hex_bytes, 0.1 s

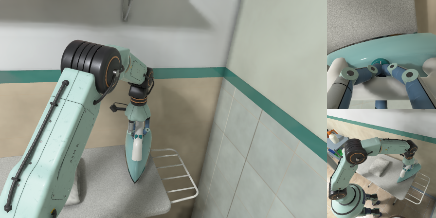R -45 609 850, -1 100 1, 50 0 87, 0, tips 0 -6 145, 3 3 145, -7 3 144. Camera 1614, 5 49 87, 99 -10 0

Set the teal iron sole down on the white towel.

8287C272F800800800BB4800800800800800800800800800
